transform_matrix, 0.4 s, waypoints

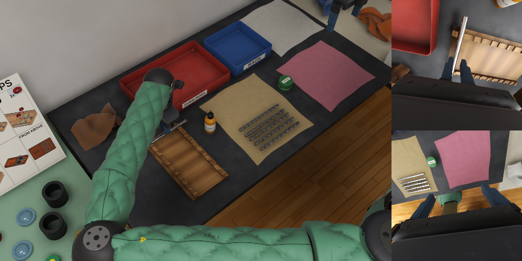R 611 -300 288, 0 0 -100, 0 -100 0, 110. L 765 287 60, -1 -1 -100, -100 0 1, 17. Base. Camera 106 683 1091, 46 -37 -81, -62 -78 0
right matrix: 1.000 0.000 -0.002 0.611 0.000 -1.000 0.000 -0.300 -0.002 0.000 -1.000 0.288; gripper: 0.110
left matrix: 0.003 -1.000 -0.006 0.765 -1.000 -0.003 -0.007 0.287 0.007 0.006 -1.000 0.060; gripper: 0.017
base: 0.000 0.000 0.000

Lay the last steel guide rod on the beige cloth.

right matrix: 1.000 0.000 -0.002 0.611 0.000 -1.000 0.002 -0.300 -0.002 -0.002 -1.000 0.288
left matrix: 0.004 -1.000 0.000 0.768 -1.000 -0.004 -0.003 0.289 0.003 0.000 -1.000 0.032
base: 0.000 0.000 -0.001
